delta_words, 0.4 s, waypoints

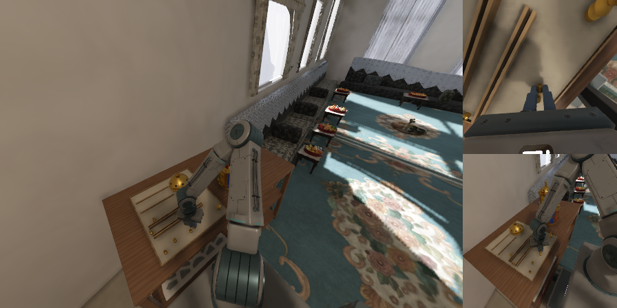R -180 758 392, 0 100 0, 99 0 -17, 11. Base. Camera 795, 1 61 79, 100 -1 0

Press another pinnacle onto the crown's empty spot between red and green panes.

R right 1 up 25 away 2 tipaway 0 close 11 B500500500
